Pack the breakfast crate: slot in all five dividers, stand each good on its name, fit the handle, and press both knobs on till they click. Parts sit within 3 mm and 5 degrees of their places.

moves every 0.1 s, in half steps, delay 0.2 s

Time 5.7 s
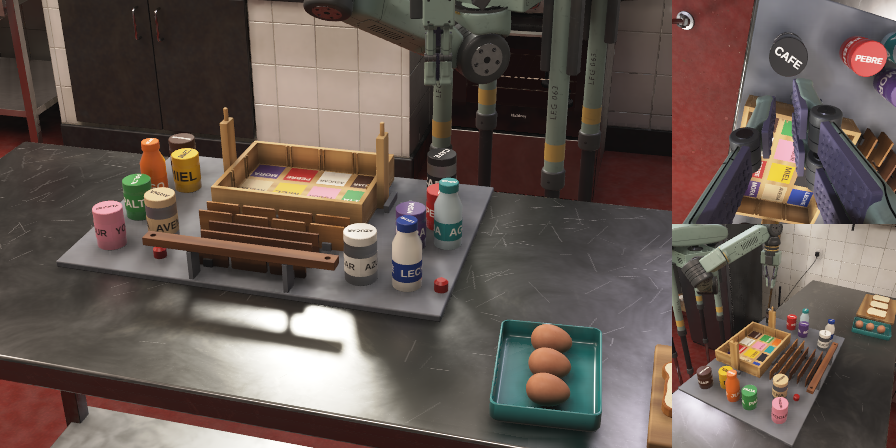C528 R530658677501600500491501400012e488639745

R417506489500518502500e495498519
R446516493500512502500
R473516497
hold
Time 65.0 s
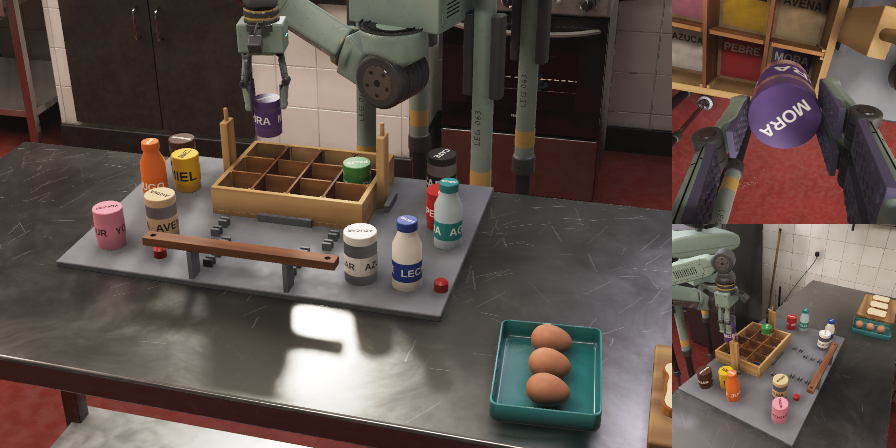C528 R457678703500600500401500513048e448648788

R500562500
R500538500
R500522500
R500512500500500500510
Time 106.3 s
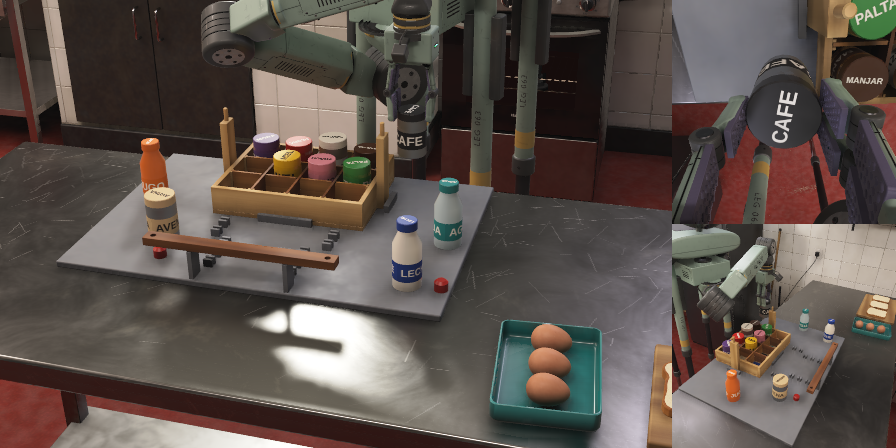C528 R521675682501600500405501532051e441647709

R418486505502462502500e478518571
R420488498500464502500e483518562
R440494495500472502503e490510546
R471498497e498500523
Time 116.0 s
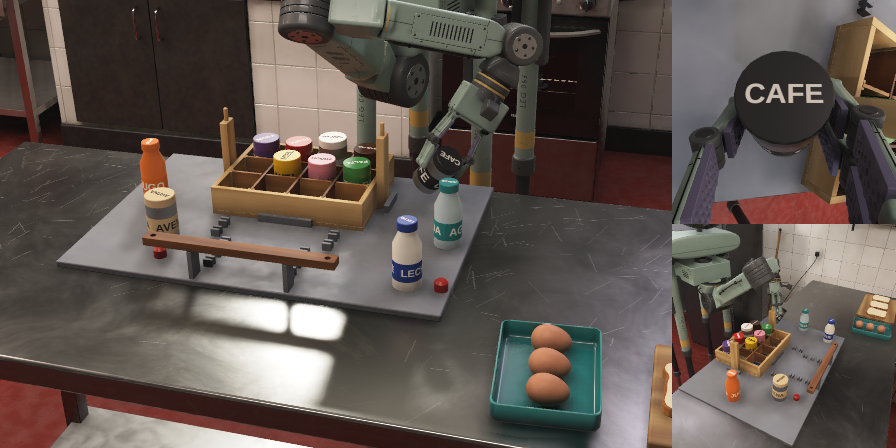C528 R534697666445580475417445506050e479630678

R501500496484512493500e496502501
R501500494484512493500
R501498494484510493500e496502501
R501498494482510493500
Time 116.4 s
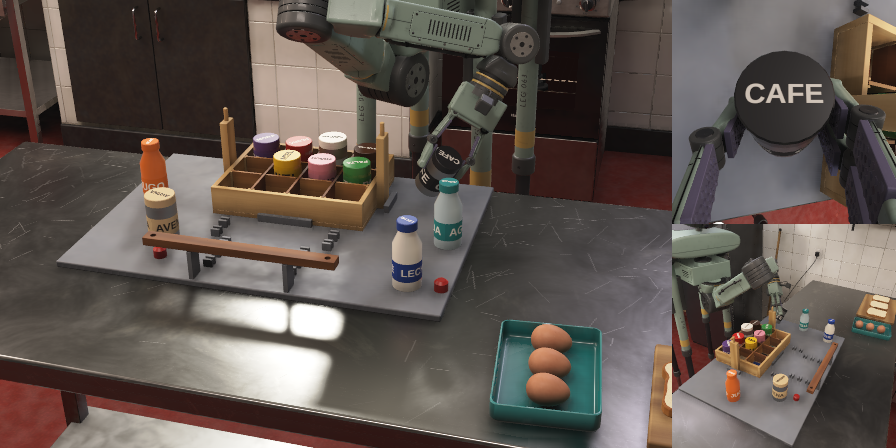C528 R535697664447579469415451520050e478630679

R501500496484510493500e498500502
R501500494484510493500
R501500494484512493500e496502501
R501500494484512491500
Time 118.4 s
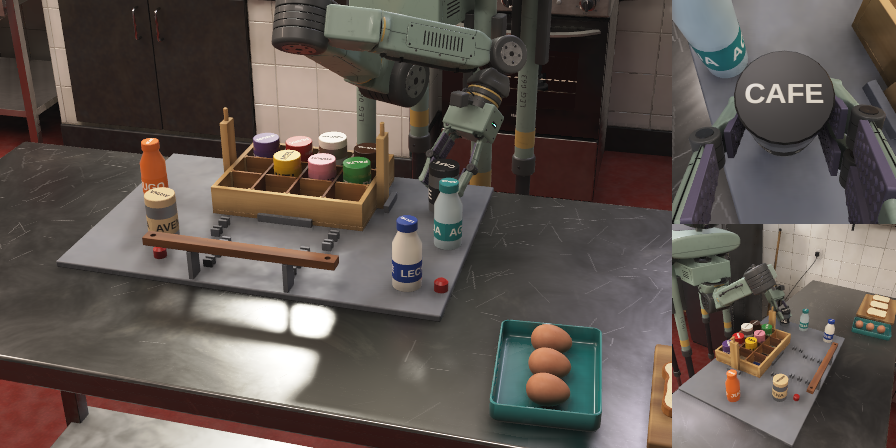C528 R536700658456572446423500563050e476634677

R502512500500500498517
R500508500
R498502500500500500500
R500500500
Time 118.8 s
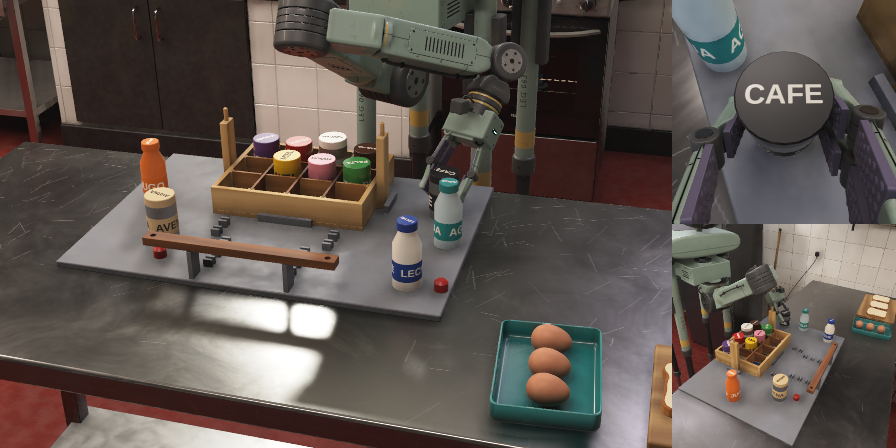C528 R536704658456572446423500563053e477635675

hold
hold
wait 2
R500478500502500500500
R500454500504500497497
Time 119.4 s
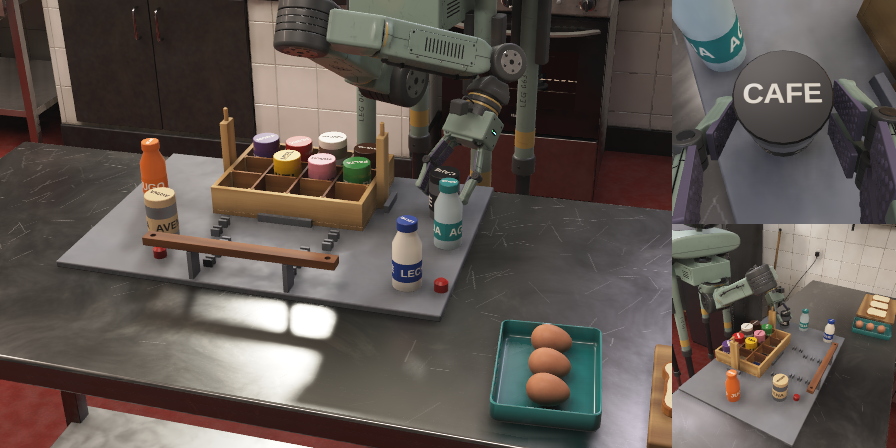C528 R536704658456572446423500563068e477635675

R498438500513496492497
R498436498522494488500e447520524
R497452496527494483500
R500474498529492483500
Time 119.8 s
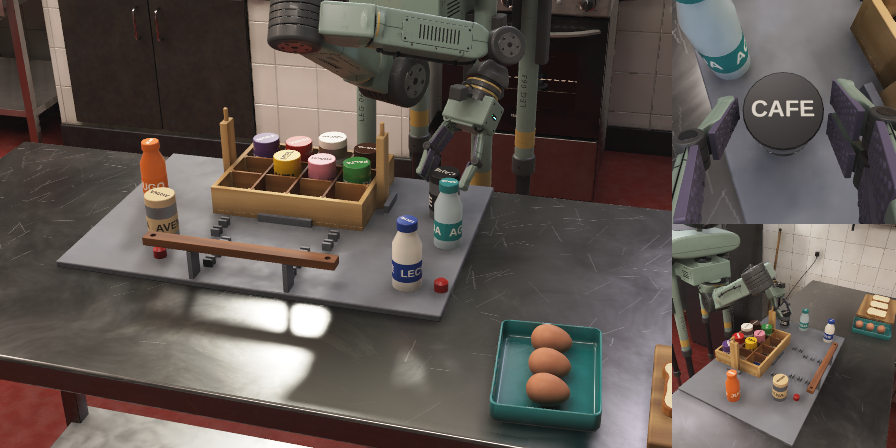C528 R536695658459575449422500562064e472634679

R500486498531492482500
R500492498531492480500e466530512
R500494498529492479500e467518520
R500492500529492479500
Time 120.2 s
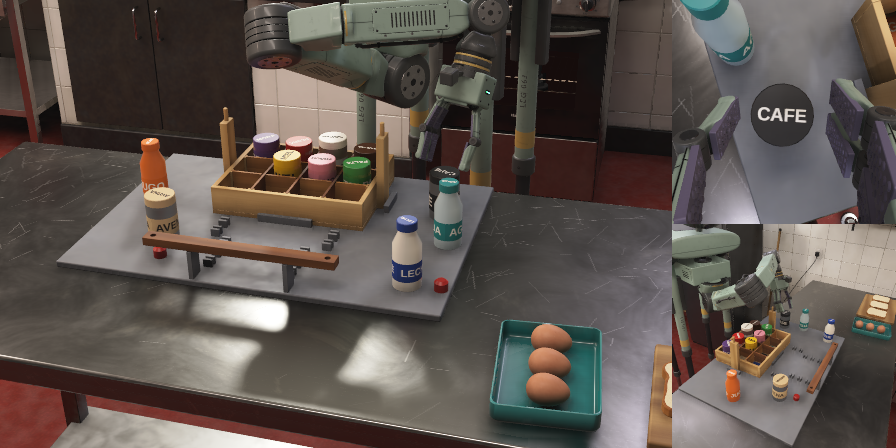C528 R535688657472590465418496557065e463642681

R500494500527492481500
R500496498523492484500e483516509
R500496498520494484500e483498519
R498498500516494487500
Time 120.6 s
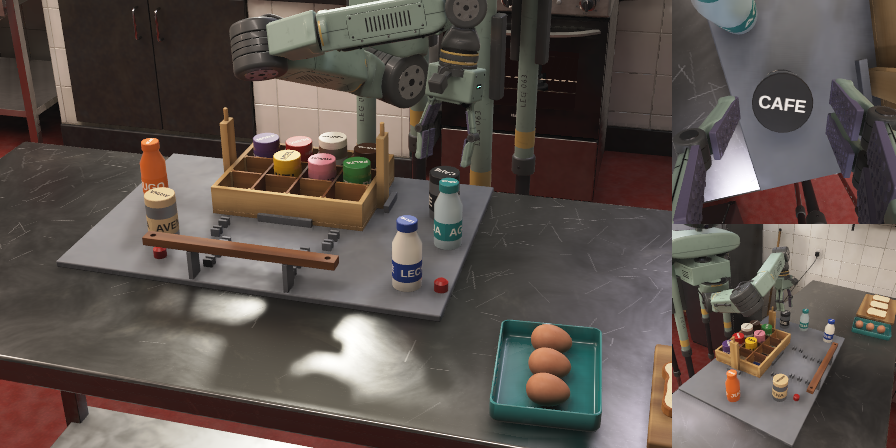C528 R535686657488598485414498551065e457648683

R500504500512496490500
R500508498511498492500
hold
hold
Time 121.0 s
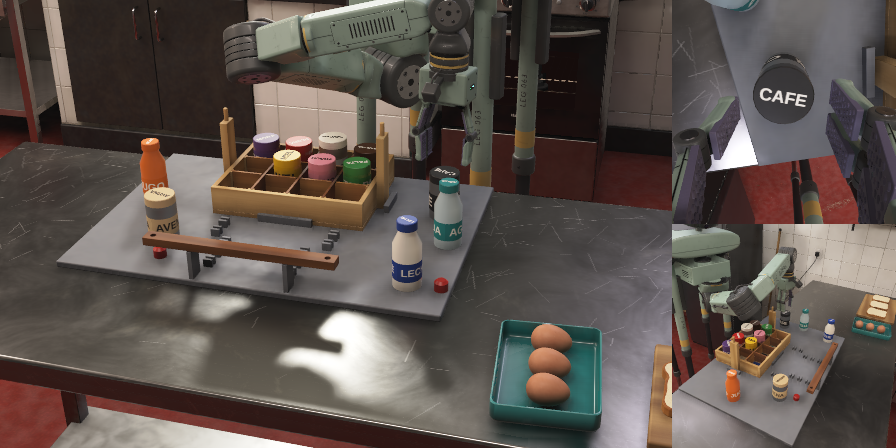C528 R535686657498600497412500548065e454650685

hold
R500530500
R500554500500498500479
R500544500
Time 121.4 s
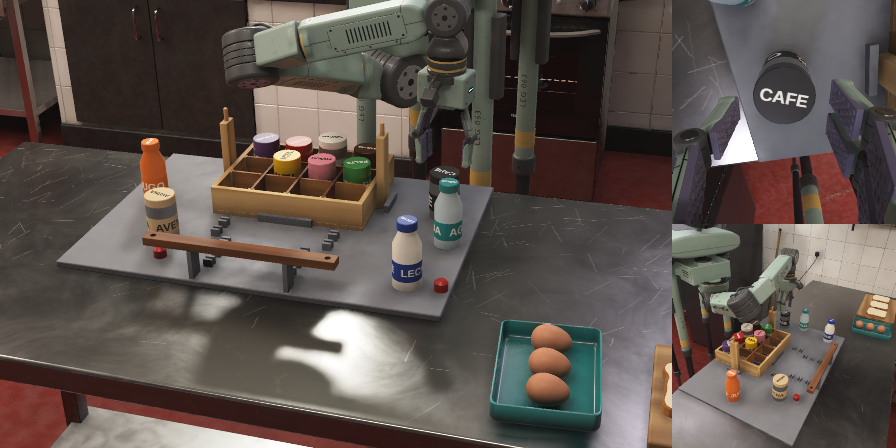C528 R535687657500600500412500547065e453652685

R500522500500500500500
hold
hold
hold
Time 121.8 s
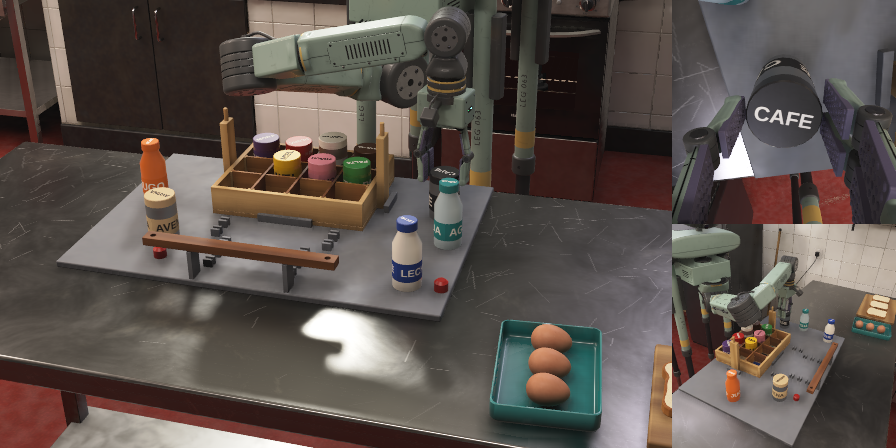C528 R535695657500600500411500547052e452655685

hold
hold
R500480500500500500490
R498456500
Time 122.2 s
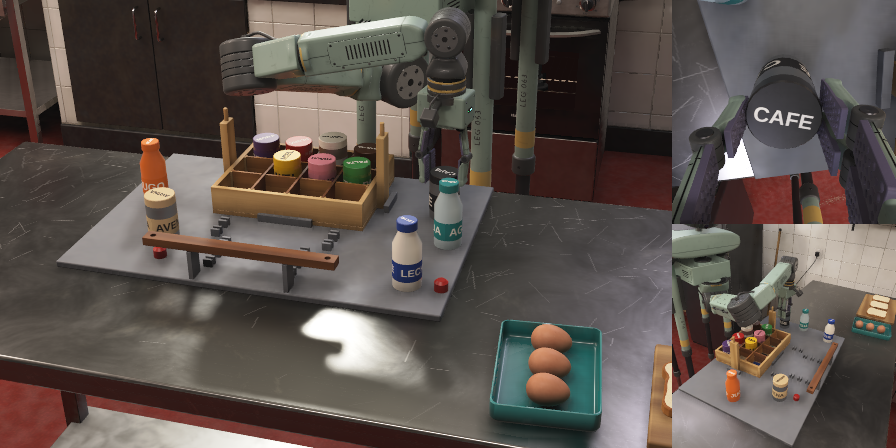C528 R535695657500600500412500547050e452655685

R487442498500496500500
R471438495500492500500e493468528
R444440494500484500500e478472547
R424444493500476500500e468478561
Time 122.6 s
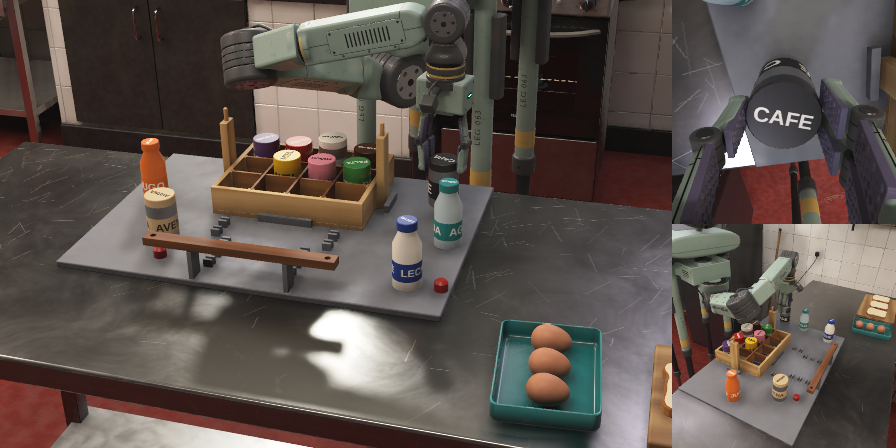C528 R534687657500600500411500546051e452652686

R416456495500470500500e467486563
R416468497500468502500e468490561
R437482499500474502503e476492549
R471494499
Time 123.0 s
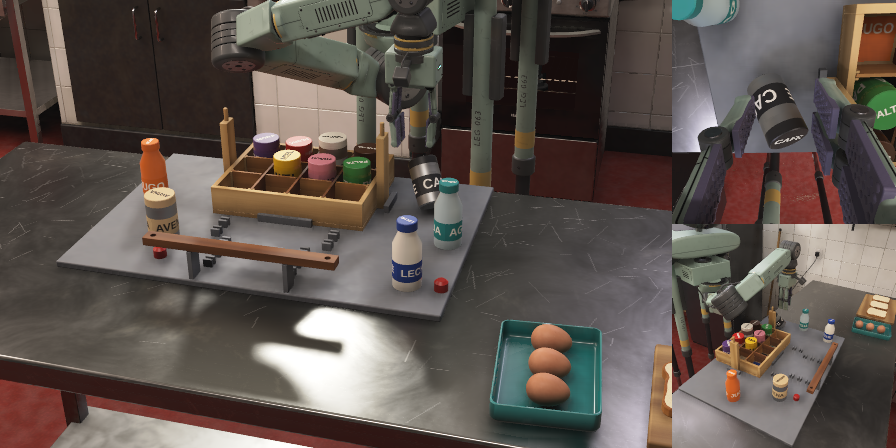C528 R520676655501600500405501531040e446647698

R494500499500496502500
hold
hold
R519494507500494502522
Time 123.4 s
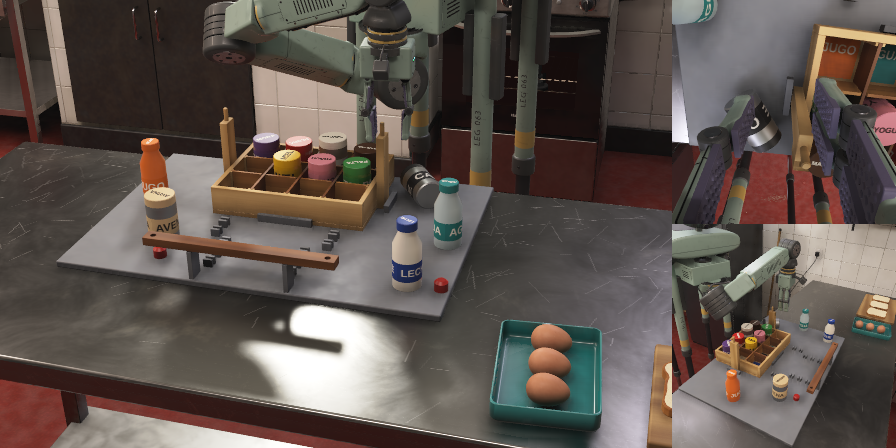C528 R511673655500600500402500519043e443646704

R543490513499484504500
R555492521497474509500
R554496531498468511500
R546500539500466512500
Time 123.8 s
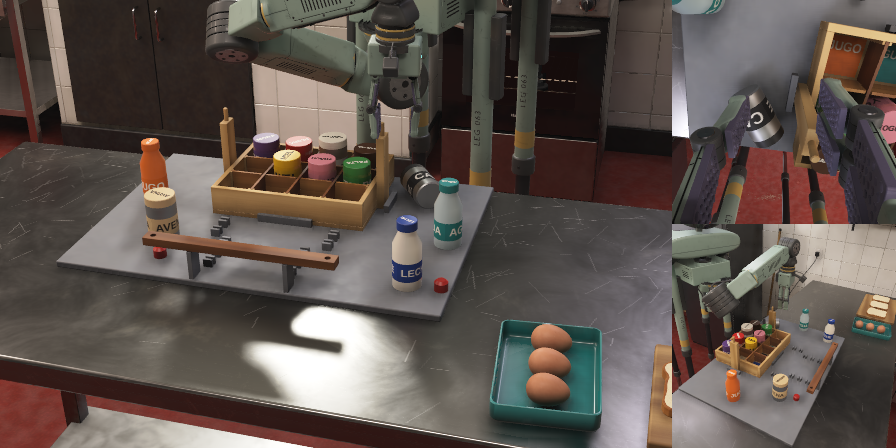C528 R516672656499600500401499513053e445644702

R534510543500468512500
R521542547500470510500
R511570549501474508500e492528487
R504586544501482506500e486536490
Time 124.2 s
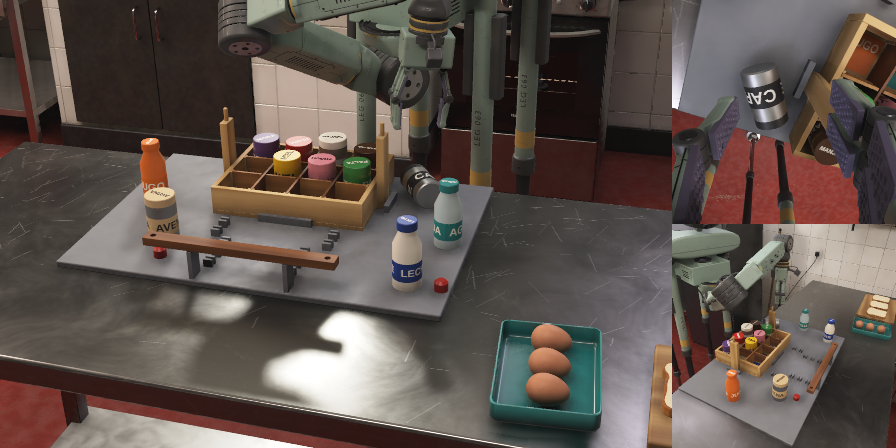C528 R525673664490599497401489489065e451640696

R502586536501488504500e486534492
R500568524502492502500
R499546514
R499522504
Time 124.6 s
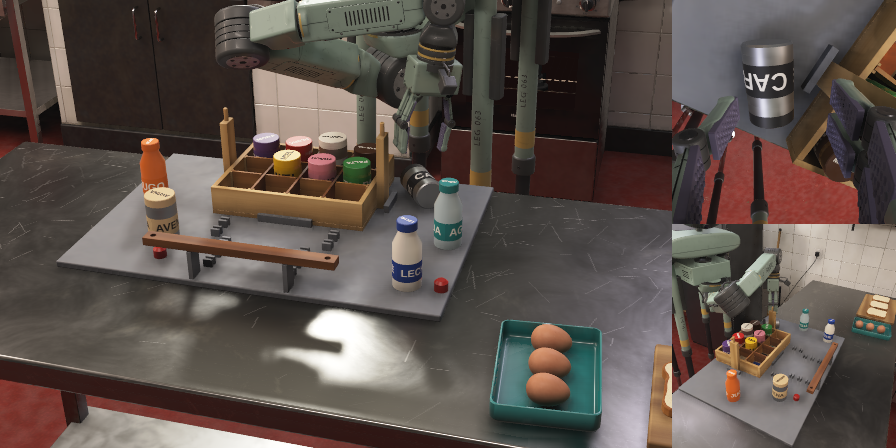C528 R527690674485599495405484475065e449646694

R500506502500500500500
hold
hold
R500520498
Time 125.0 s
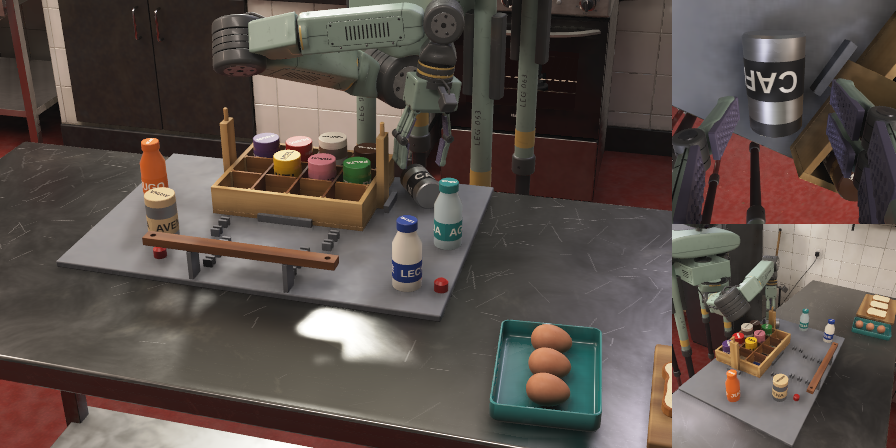C528 R527696676485599496405484473065e448649694

R500540498500498500500
R500548498
R500544500
R500534502
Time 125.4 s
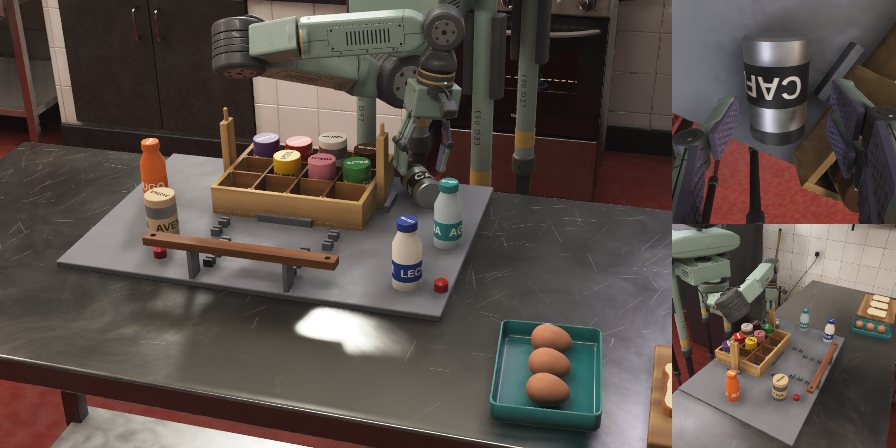C528 R527700675485599496405484472065e448650693

R500520500
R500510500
hold
R500500500
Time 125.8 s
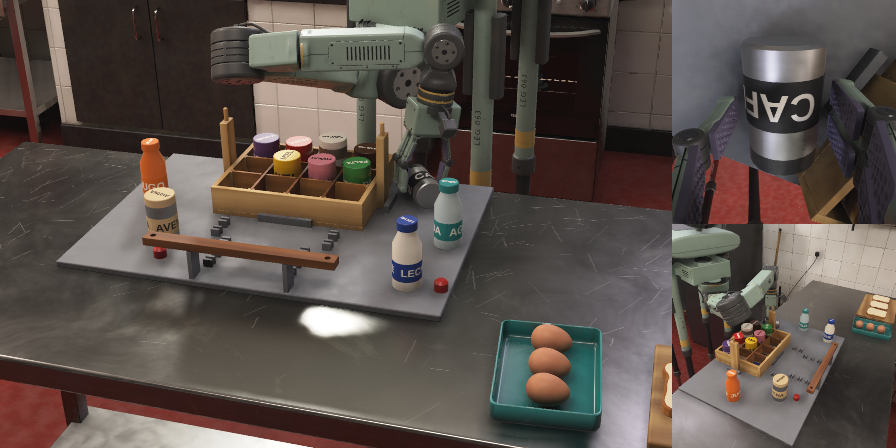C528 R527708675485599495405484472065e447653693

R500500500500500500478
hold
hold
hold
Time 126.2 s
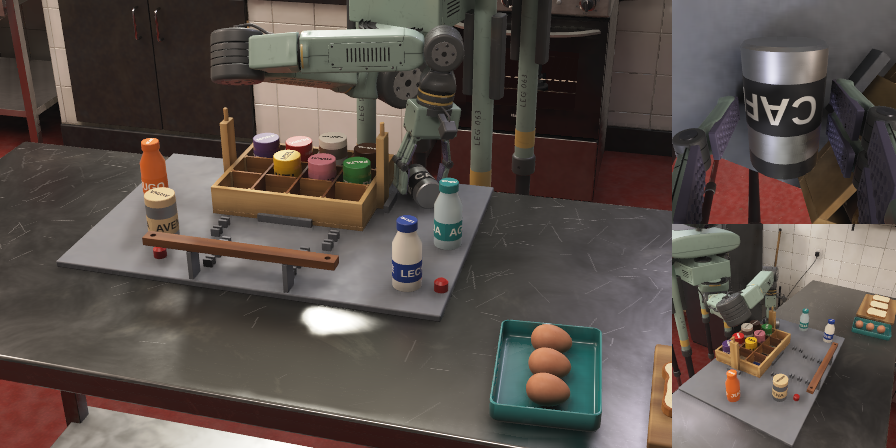C528 R527708675485599495405484472063e447653693

hold
hold
hold
hold
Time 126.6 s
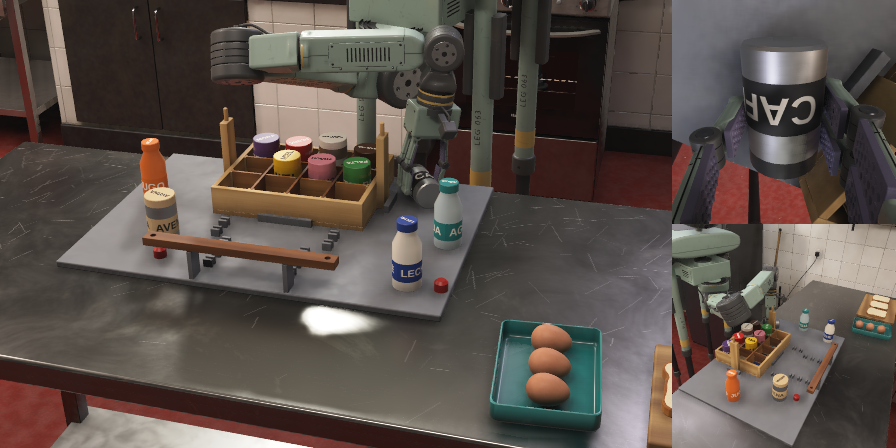C528 R527708675485599495405484472050e447653693

R500500500500500500490
hold
hold
hold
hold
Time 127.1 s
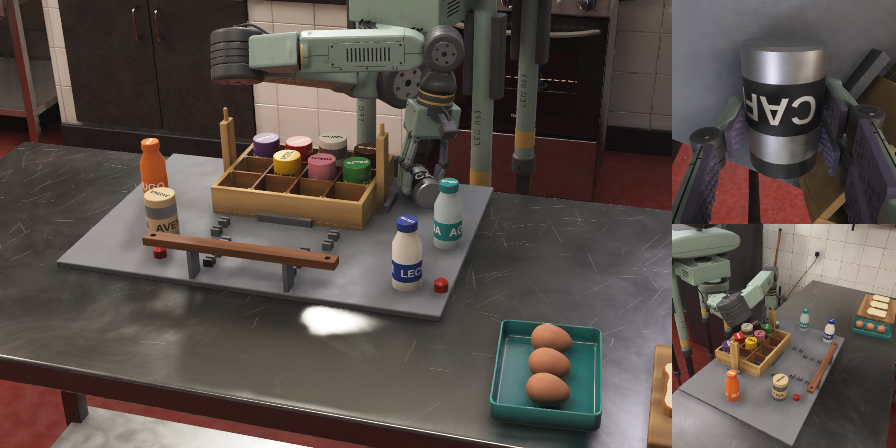C528 R527708675485599495405484472050e447653693

R501486496500504500500
R503472491500510498500
R505472485499518496500
R508478478497526494500
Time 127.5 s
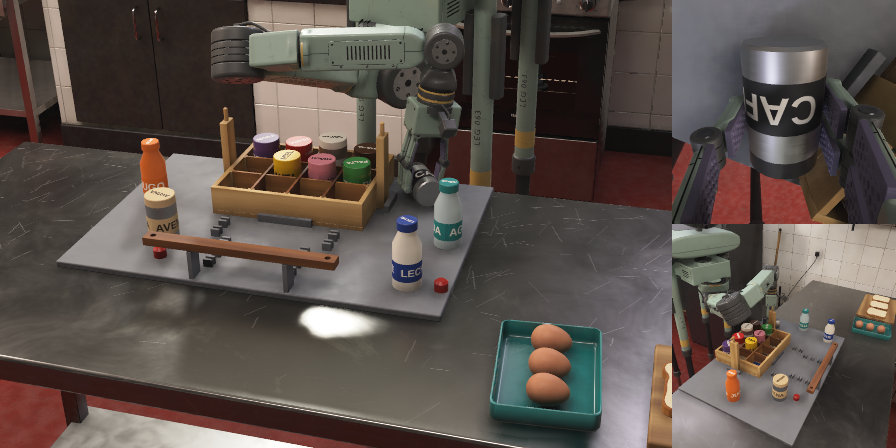C528 R527706675485599496405484474050e447653693

R510486476497532494500e506490499
R510492476497534494500
R508496478497534494500
R509498480497534492500
